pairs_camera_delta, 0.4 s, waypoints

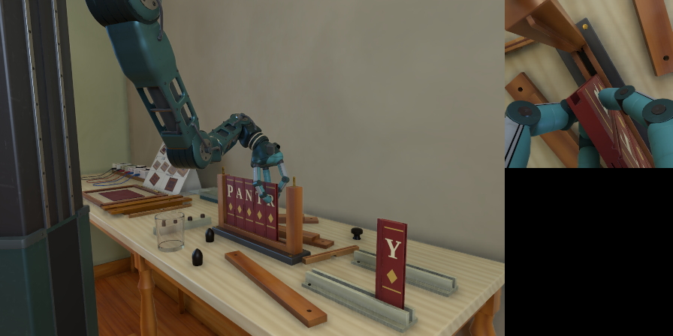R 59 83 982, 17 97 -18, -90 22 37, 4, tips 0 -6 148, 16 9 153, -6 3 149. Base. Camera 364, -2 -99 -13

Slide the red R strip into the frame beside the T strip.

position x=+0 y=+0 z=+0 rotation rx=+0.1 ry=-0.1 rz=+0.1 grip=+13 thumb thumb_x=+0 thumb_y=-18 thumb_z=+4 index index_x=+4 index_y=+2 index_z=-1 middle middle_x=-14 middle_y=+8 middle_z=+3 | base forward=+0 left=+0 turn_left=+0.0
